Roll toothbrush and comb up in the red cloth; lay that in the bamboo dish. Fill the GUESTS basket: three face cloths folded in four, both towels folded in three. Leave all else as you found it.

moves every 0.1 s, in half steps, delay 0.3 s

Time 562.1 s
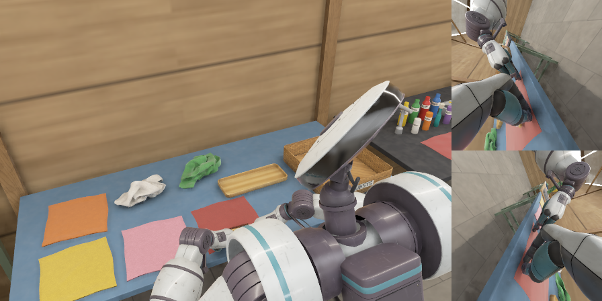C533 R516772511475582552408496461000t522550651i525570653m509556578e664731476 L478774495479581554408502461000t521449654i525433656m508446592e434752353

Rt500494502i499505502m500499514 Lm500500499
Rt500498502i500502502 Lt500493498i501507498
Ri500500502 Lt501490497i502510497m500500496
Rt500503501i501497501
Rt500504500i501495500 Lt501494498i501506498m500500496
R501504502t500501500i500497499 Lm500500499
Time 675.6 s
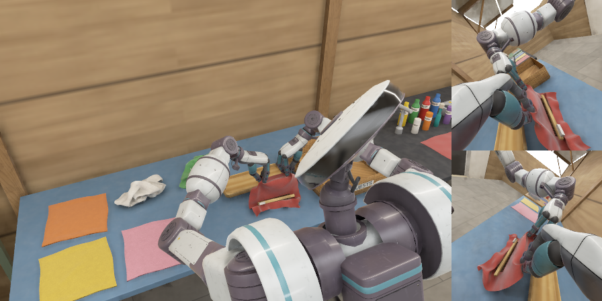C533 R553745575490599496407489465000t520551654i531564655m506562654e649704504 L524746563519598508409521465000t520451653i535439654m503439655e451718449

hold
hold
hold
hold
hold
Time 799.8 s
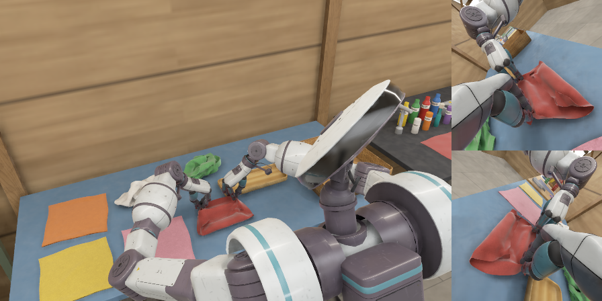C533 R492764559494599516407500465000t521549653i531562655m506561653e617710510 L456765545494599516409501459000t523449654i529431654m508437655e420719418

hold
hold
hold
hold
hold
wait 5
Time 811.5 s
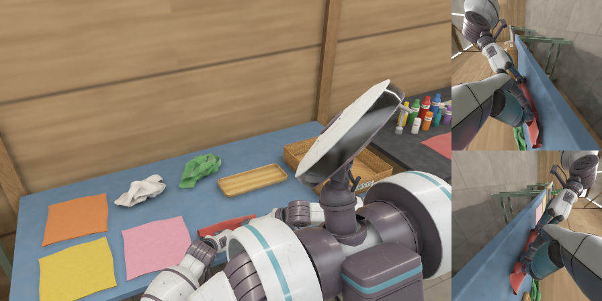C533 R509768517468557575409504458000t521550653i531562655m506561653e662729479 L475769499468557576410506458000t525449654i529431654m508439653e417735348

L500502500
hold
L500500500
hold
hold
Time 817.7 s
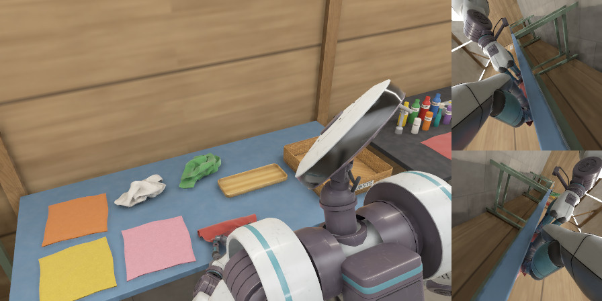C533 R511771514461511592408506461000t521550653i531562655m506561653e663754440 L476772497461511592408507460000t525449654i528431654m508441653e445754327

hold
hold
hold
hold
hold
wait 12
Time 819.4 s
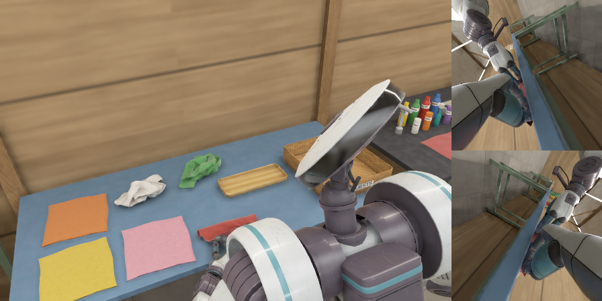C533 R510771514462511592408505461000t521550653i531562655m506561653e663755439 L476772497461511592408507460000t526449654i528431654m508441653e446754327

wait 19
R503500497 L500500496
R503500492 L503500492
R504500489 L504500489
R504500489 L504500489
R505500491 L505498491
R505500491 L505498491
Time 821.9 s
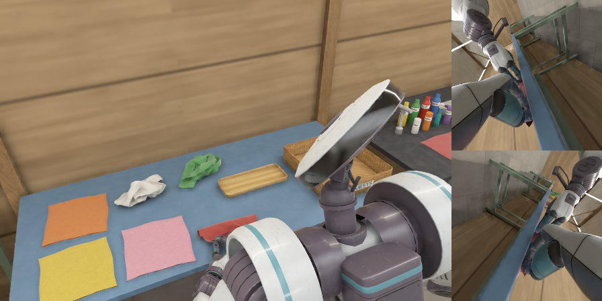C533 R511771514462511592408505461000t521550653i531562655m506561653e663755438 L477772496461511592408507460000t526449654i528431654m508441653e446754326

hold
hold
hold
hold
R509500500 L493502494
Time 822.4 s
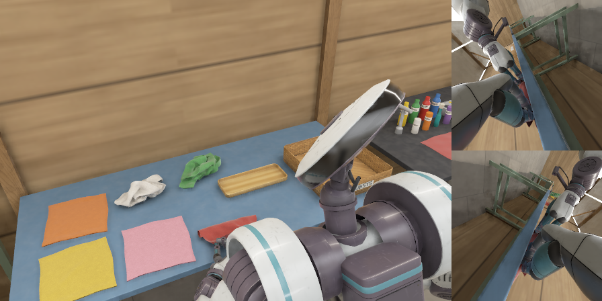C533 R512771511462511592408505461000t521550653i531562655m506561653e664755436 L478772494461511592408507460000t526449654i528431654m508441653e447753324

R518500501t504522490i498485493m500499498 L489500490t499476489i501513494m498502498
R521500502t501497499i499509500m500514501 L485500487t497503498i501493500m499484502
R520500500t501475501i499526501m500529502 L485498487t496522501i501475501m498464504
R519500498t501468501i499531499m500525501 L487500486t496531503i500479501m499467503
R519500498t500472501i499525499m500517500 L489500485t497531501i500481500
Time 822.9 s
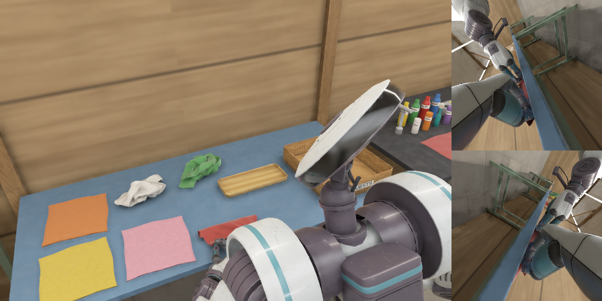C533 R514771511462511592408505461000t521550652i532564655m506563653e666754436 L476772492461511592408507460000t526444652i529431654m507442652e446752323

R516500493t500488500m500511500 L495500483t499517500m500492499
R515498489499500498500 L498498481
R512496488497500497500 L501496482497500499500
R511496486495500498500m500501500e520482515 L502494484495500498500
R507494486495500498500 L502494486494500496500
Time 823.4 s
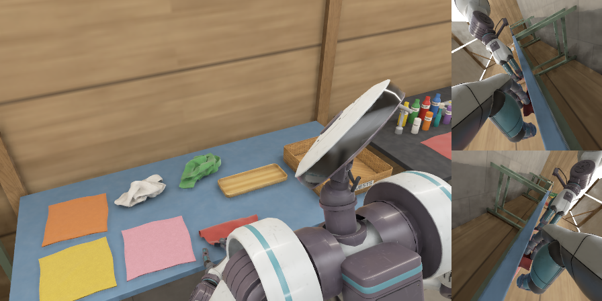C533 R519771510461511592408505461054t521520653i530596654m506593654e670752433 L473772488461511592408507460053t521479653i530405654m506406655e445750319

R507494490495500498500 L503494488494500496500
R507492490493500499500 L504492489495500498500
R506494489492500497500 L504496489493500499500
R504494489494500496500 L504494489492500497500
R505494491494500496500 L504494489494500496500
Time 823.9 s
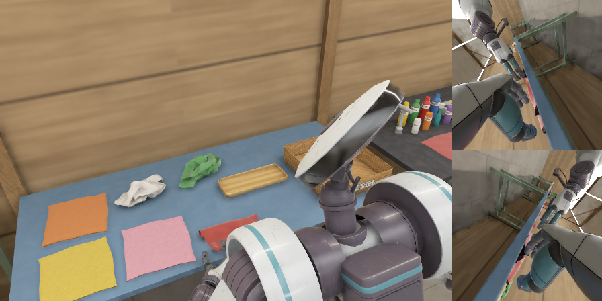C533 R522770507462516591408505461056t522520653i530596654m506596655e675748436 L474771484462516591409507460056t521480654i530405654m506404655e442746315

R505496491492500497500 L504494489494500496500
R505496491493500499500 L504494489495500498500
R502496495 L502496495496502500500
R501498497
hold
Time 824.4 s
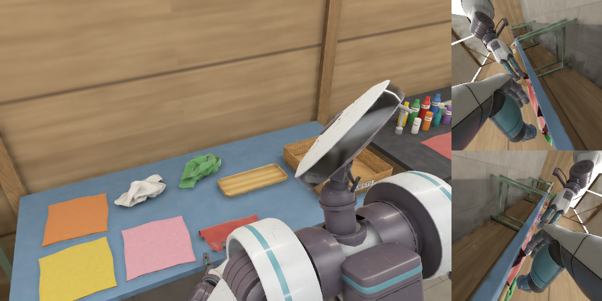C533 R523769504462523590408505460056t522520653i530596654m506596655e677743442 L475769481462523590409507460056t521480654i530405654m506404655e439743314

hold
R497486503492500501500t500499500i500502500m500502500 L494490501497500497500
R496474506484502503500t500498500 L487478501490498493500
R493462510476504504500m500502500 L479468503486500493500
R491456510472506506500 L475466502482500493500
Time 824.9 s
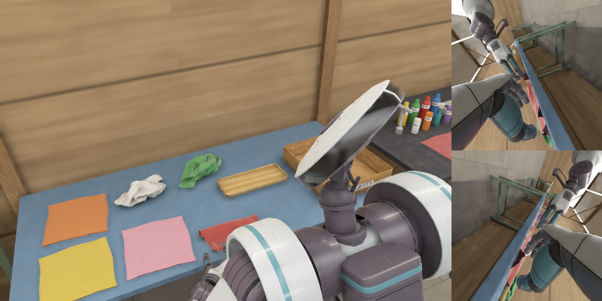C533 R523768503462525589408504460056t522520653i530596654m506596655e678742442 L475769480463525589409507460056t521480654i530404654m506404655e437742314

R490454511470508507500 L472462501479500492500
R487456510466510508500 L470464500478500490500
R485460511467510510500 L466462502481500491500
R485468511469512509500 L465466505481500491500
R484476514469512509500 L465470505479502492500
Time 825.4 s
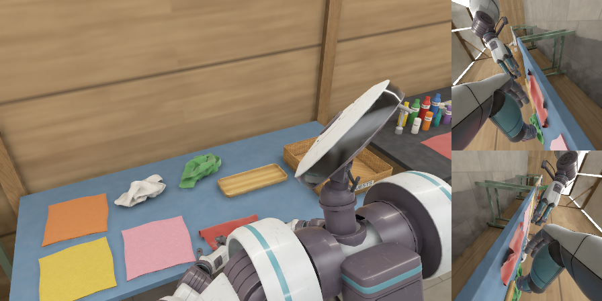C533 R521758506465544583406490466059t521518653i530598654m506598655e677737454 L469761480464541584409507458056t521480654i530404654m506404655e421730320

R482482514469514509500 L462472504479502492500
R480488513471516508500 L460474504481500491500
R477490512472518510500 L460476504482500493500
R475488513474520511500 L463476505482502495500
R474490511474520511500 L461478506484502494500
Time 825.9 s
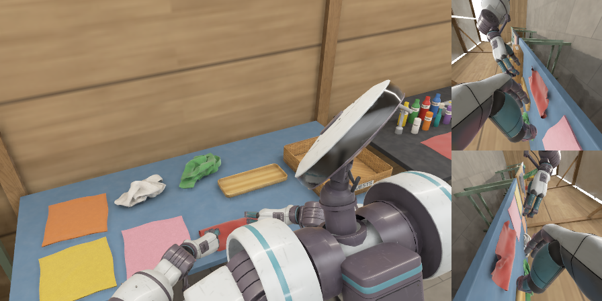C533 R517752508470564571405474483059t521518653i530598654m506598655e670738460 L459753481468558575410506457056t521480654i530404654m506404655e403708329

R474492511476522510500 L459480507484500494500
R473492512476522510500 L460482504484500494500
R473494512477524508500 L460484504484502494500
R471494513477526508500 L459484507484502494500
R470494511478526510500 L458486508484502494500
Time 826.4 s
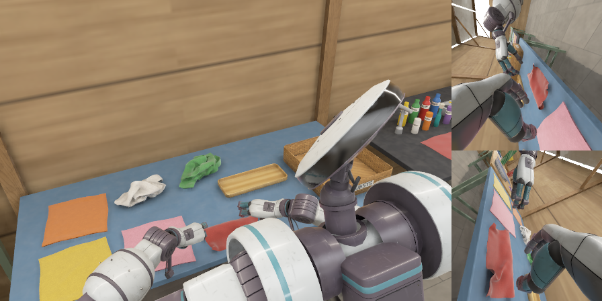C533 R510750511475577558408463509060t521518653i530598654m506598655e657749459 L448747482472571565410504457056t521480654i530404654m506404655e395691335

R470494511480526509500 L458488508482502495500
R470496511480526504500 L458488508482500493500
R471496513480526504500 L454488509482500493500
R471498513480528504500 L449490509482500493500
R471502513479528503500e418518492 L449490509480500494500
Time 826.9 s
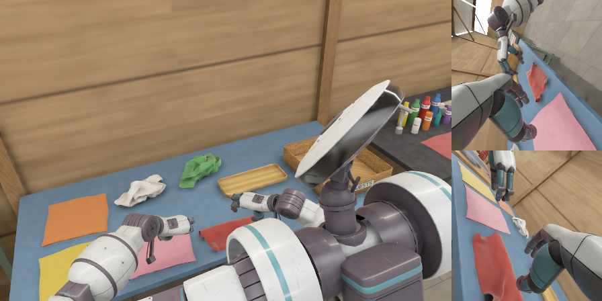C533 R503749514480587545417461539060t521518653i530598654m506598655e637760454 L437744483478582553409503458056t521480654i530404654m506404655e392685338

R471504513481528502500 L448490510479502492500
R473510514481528502500 L447492513479502492500
R473516514481528502500e436502504 L446494511477500493500
R473518514482530499500e452490525 L446494511477500493500
R473522514482530499500e458484534 L445494513477502493500
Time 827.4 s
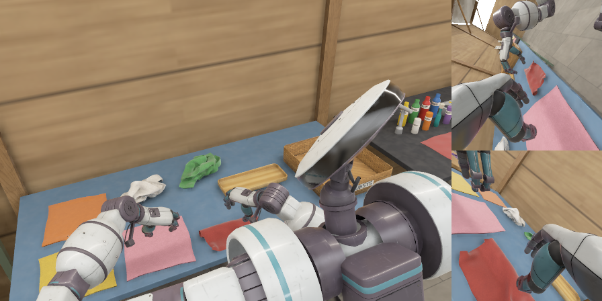C533 R495750517487594531432469566060t521518653i530598654m506598655e615766451 L424741485485591538409502459056t521480654i530404654m506404655e392687345

R473524514482528499500e460484533 L443498514477502493500
R474524511484526498500e464482533 L447500513480500494500
R478520510488524497500e471480534 L452498510481500495500
R484516507490520498500e478484529 L464498507485500496500
R490512507493514499500e485488520 L474500505488500497500
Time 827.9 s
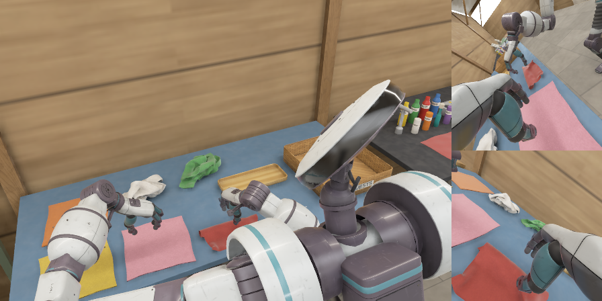C533 R488756520493599516453483587060t521518653i530598654m506598655e601764456 L409740487494598519408502461056t521480654i530404654m506404655e392692358

Re491494510
R498500501 L496498502
R501502497500500500500
hold
hold
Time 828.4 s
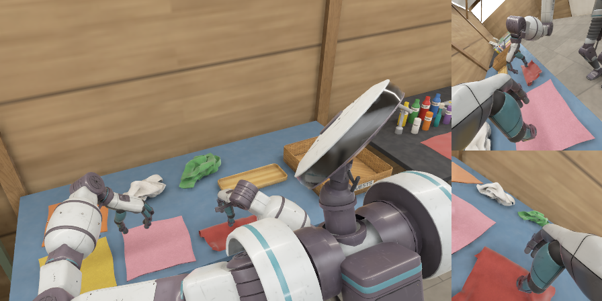C533 R485759522496599510465490593060t521518653i530598654m506598655e595761463 L402740488498600508408501461056t521480654i530404654m506404655e392693368

R501506502e507494510
R501510502497500499500e513490519
R500516500e513490519
R499520498496500500500e513492514
R500522500496500500500e508496508
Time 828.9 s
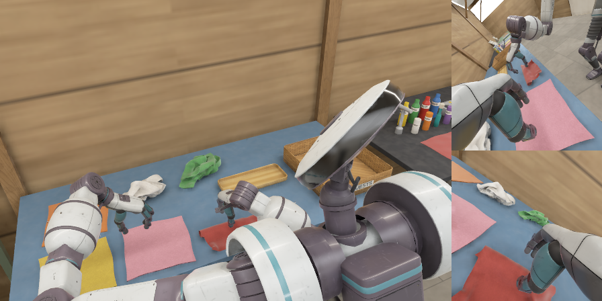C533 R485760522497599510465490593060t521518653i530598654m506598655e596760463 L402740488497600508408500461056t521480654i530404654m506404655e392693368

R500520500497500499500
R499524498497500497500
R500522500495500498500
R500520500
R500518500497500499500
